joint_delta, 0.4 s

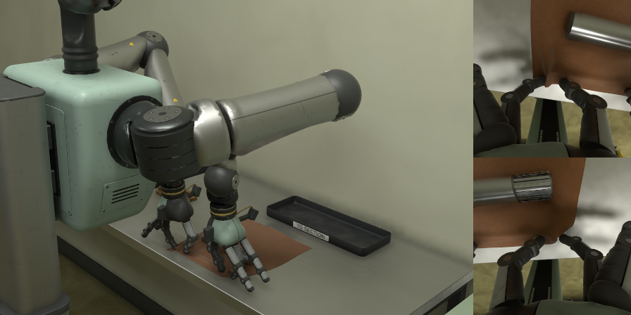R joints 101 18 -123 132 -62 -17 -72, 343 -94 18, 9 0 -100, 0 -100 0, 22, tips 0 -20 145, 23 103 129, 0 19 146, -23 100 132. L joints 101 13 -123 132 -63 -17 -59, 335 73 18, 11 0 -99, 13 -99 1, 22, tips 0 20 144, 23 -103 129, 0 -19 146, -23 -103 129. Torso joints 727. Base. Camera -534 -1041 759, 65 68 -34, 73 -69 1

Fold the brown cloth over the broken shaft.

R497492502494498501505487t500506500i500501500m500492500r500503497 L497491502492499503501487t500493501i500500500m500506501r500500501 B500500500
